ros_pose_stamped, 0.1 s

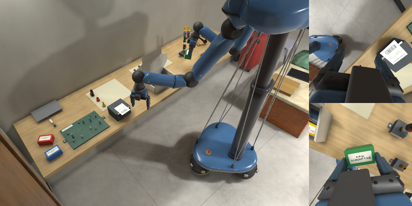R 491 -119 1046, 19 7 -98, 41 -91 1, 85. L 454 566 1017, -3 7 -100, 94 33 -1, 94. Base. Camera -269 1313 2049, 45 -55 -70, -80 -60 -4
right_pose: {position: {x: 0.4908, y: -0.1191, z: 1.0464}, orientation: {x: -0.973, y: -0.208, z: -0.102, w: 0.015}}
right_gripper: {position: 0.0847}
left_pose: {position: {x: 0.4537, y: 0.5663, z: 1.0168}, orientation: {x: -0.579, y: -0.814, z: -0.019, w: 0.032}}
left_gripper: {position: 0.0937}
base: {forward: 0.0000, left: 0.0000, turn_left: 0.000}

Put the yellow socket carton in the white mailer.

right_pose: {position: {x: 0.4907, y: -0.1192, z: 1.0468}, orientation: {x: -0.973, y: -0.208, z: -0.102, w: 0.015}}
right_gripper: {position: 0.0830}
left_pose: {position: {x: 0.4169, y: 0.6121, z: 1.0174}, orientation: {x: -0.464, y: -0.885, z: -0.014, w: 0.043}}
base: {forward: -0.0001, left: 0.0000, turn_left: 0.000}
